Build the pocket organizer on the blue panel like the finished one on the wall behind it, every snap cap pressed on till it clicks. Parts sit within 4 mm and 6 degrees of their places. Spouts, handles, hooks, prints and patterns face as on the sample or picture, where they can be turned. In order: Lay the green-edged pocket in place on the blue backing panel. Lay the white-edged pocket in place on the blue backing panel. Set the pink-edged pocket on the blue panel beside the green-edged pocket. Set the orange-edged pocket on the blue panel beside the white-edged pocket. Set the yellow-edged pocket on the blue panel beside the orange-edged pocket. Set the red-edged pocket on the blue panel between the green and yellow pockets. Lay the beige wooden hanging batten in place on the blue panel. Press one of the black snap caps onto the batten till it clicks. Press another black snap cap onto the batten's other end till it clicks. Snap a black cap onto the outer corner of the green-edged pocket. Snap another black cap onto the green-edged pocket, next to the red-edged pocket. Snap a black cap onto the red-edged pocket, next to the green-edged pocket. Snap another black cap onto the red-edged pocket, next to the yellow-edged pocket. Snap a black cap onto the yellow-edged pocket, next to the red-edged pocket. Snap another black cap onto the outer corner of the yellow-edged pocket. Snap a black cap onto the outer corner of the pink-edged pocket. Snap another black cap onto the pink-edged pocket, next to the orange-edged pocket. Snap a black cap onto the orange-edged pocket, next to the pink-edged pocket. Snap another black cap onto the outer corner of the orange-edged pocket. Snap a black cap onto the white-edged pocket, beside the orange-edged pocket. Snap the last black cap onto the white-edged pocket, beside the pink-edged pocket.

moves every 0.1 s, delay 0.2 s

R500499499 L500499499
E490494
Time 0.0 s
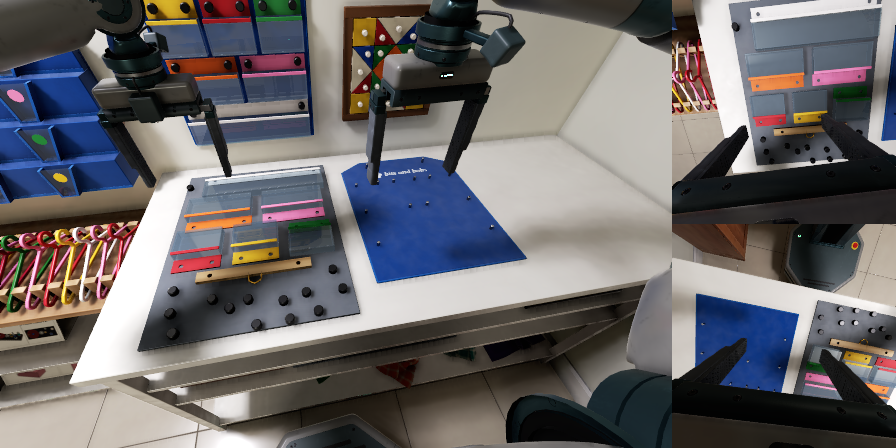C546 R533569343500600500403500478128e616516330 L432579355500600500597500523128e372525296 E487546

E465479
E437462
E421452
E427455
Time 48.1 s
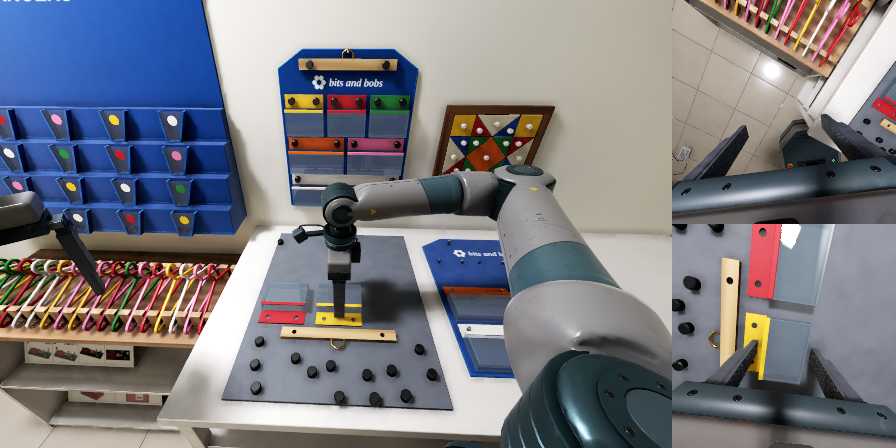C533 R504631365501600501504499600073e589558363 L390584319500600500582500557128e356530242 E465533

hold
R500499499500500500497
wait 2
R500492499
R501485499500501500500
R508474501500506500500
R516468503500514500500
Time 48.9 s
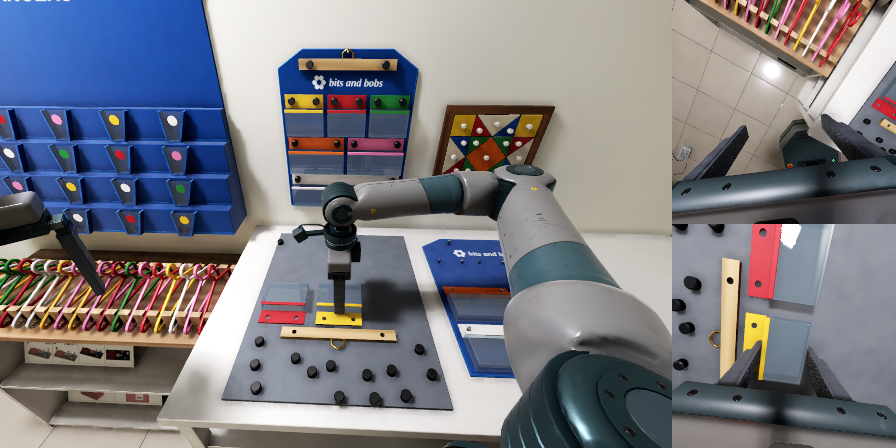C533 R504630365500600500504500600072e589557363 L390584319500600500582500557128e356530242 E465533

R527470506500527500500
R535478508500538500500e531491485
R541487510500546500500
R543492511500549500500
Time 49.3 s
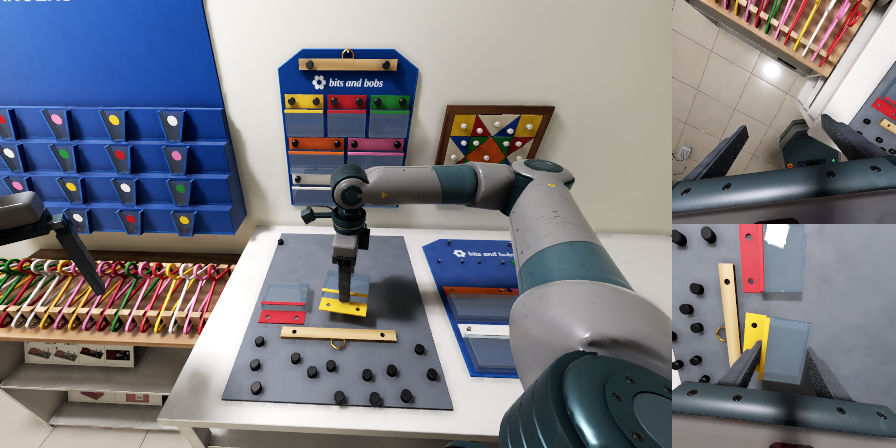C533 R512621367500600500530500596072e596554360 L390584319500600500582500557128e356530242 E465533

R543496511500551500500
R543497512500551500500
R543498511500551500500
R544498511501551500500
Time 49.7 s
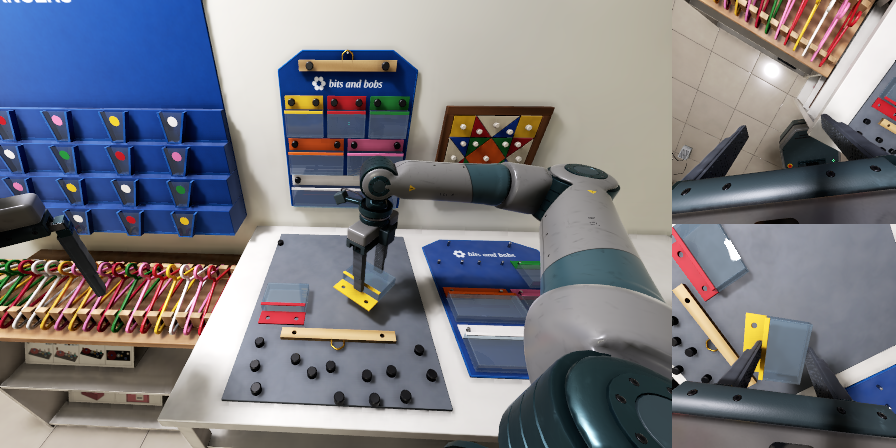C533 R526620371500600500577500564072e609555352 L390585319500600500582500557128e356530242 E465533

R544499511501551500500
R544499512500551500500
R543498512500551500500
R543498511500551500500
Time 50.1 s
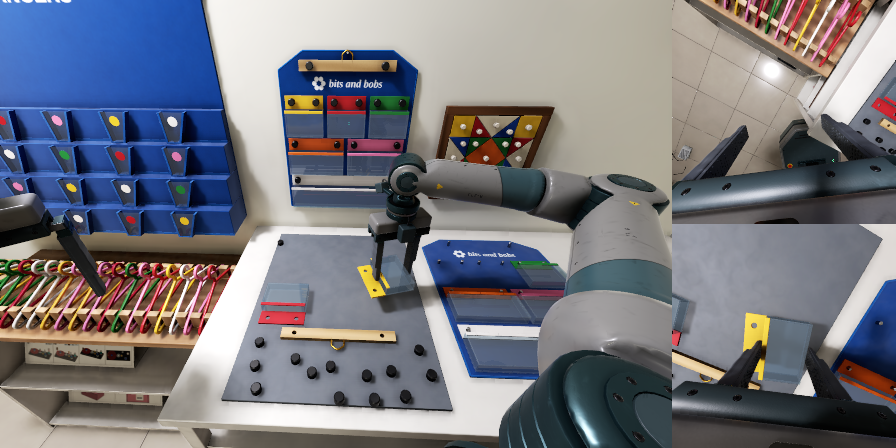C533 R541620375499600500600501510072e620556344 L390585319500600500582500557128e356530242 E465533

R543498511500551499500
R544499511500551499500
R544499511500551499500
R544499511500551500500
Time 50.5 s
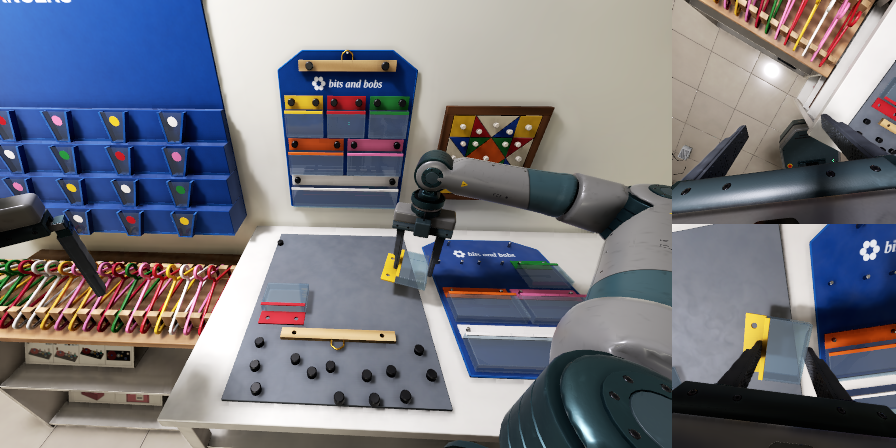C533 R555619379500600500588500452072e628557335 L390585319500600500582500557128e355530242 E465533

R543499511500551500500
R543499511500551500500e515504481
R544500511500551499500e513506482 Le501503503
R544503511500549499500
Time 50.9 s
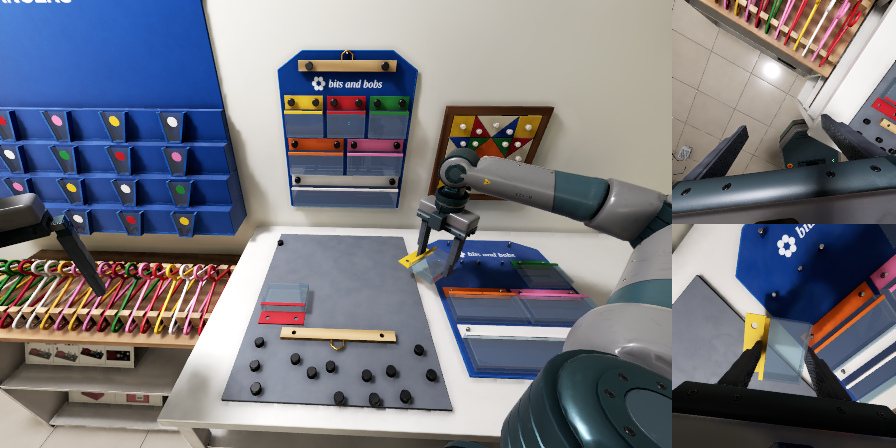C533 R569619383499600500546500411072e634557328 L390585319500600500582500557128e355530242 E465533

R541508511500538500500
R537514509500525500500
R526516506501513499500
R514514503
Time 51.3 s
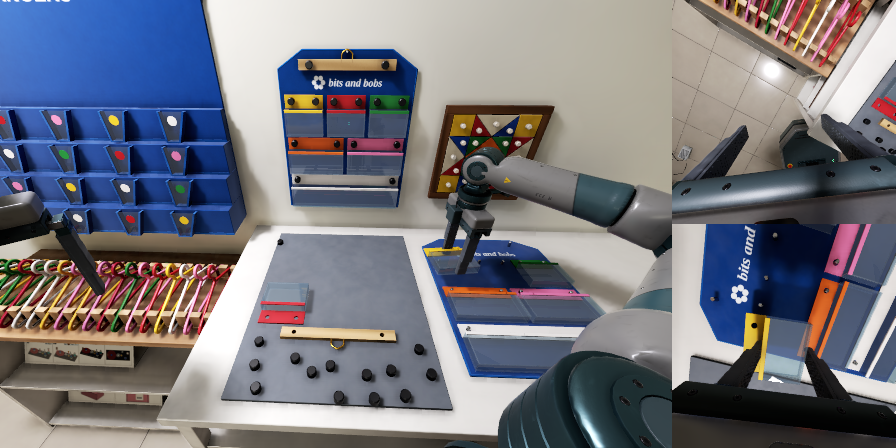C533 R583622387499600499501499400072e638558322 L390584319500600500582500557128e355530242 E465533

R505509500
R501503499500500500500
hold
R500499499
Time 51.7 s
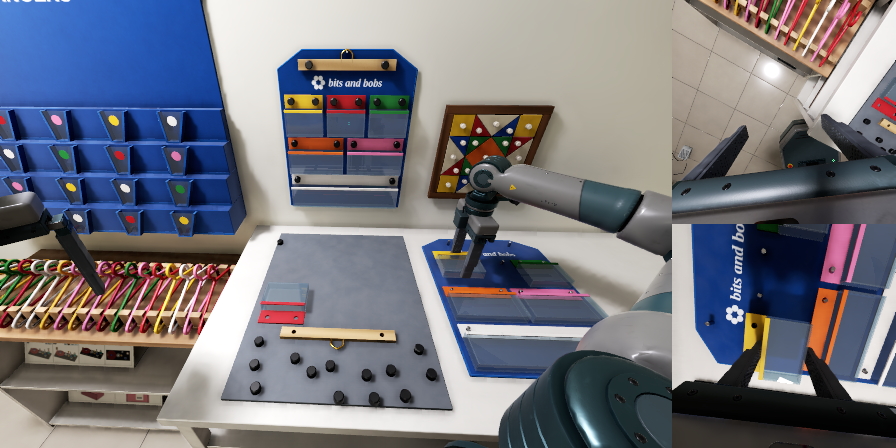C533 R587626388500600500496500400072e639558320 L390584319500600500582500557128e355530242 E465533

hold
hold
R499502499
R499506499
R500510499
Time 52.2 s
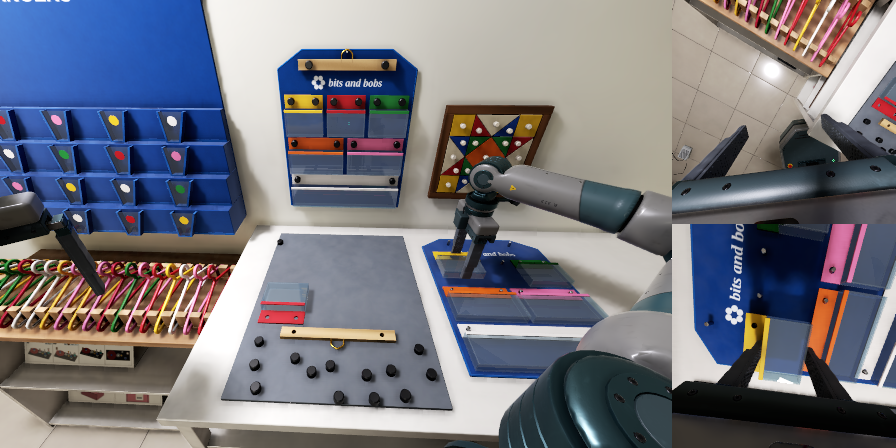C533 R587626388500600500496500400072e639558320 L390584319500600500582500557128e355530242 E465533

R500512499
R500512499
R500511499
R500507499
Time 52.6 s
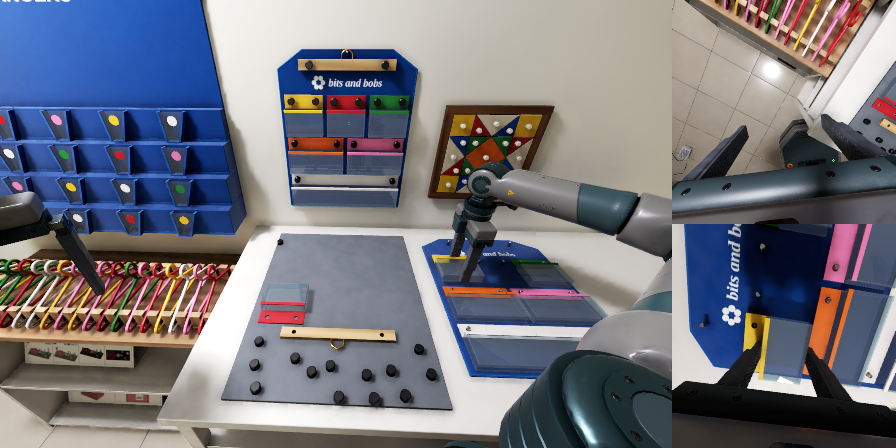C533 R587630388500600500496500400072e639558321 L390584319500600500582500557128e355530242 E465533

hold
hold
hold
R500499498500500500514
